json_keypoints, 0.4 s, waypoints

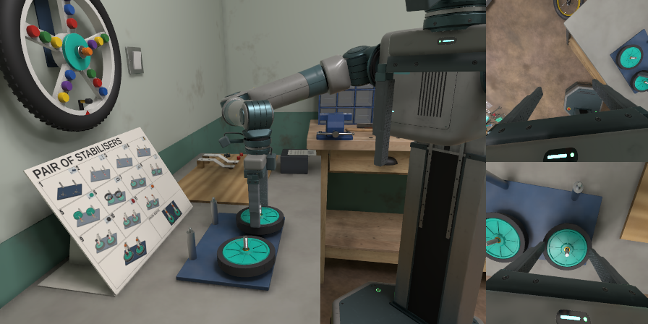R 549 -142 59, 0 0 -100, -70 -72 0, 113. L 562 301 303, 0 0 -100, 26 -97 0, 128. Base. Camera 978 519 442, -48 -83 -29, -86 51 -4
{"right": {"points": [549.1, -141.5, 179.0, 595.2, -93.8, 58.8, 502.5, -189.6, 59.2]}, "left": {"points": [562.0, 300.7, 423.1, 581.3, 229.4, 303.0, 543.1, 372.4, 303.2]}, "base": [0.0, 0.0, 0.000]}

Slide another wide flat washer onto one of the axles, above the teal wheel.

{"right": {"points": [523.2, -184.7, 241.7, 569.8, -136.3, 122.0, 477.1, -232.1, 121.4]}, "left": {"points": [562.2, 299.5, 424.0, 581.5, 228.4, 303.8, 543.4, 371.4, 304.3]}, "base": [0.3, -0.1, 0.000]}
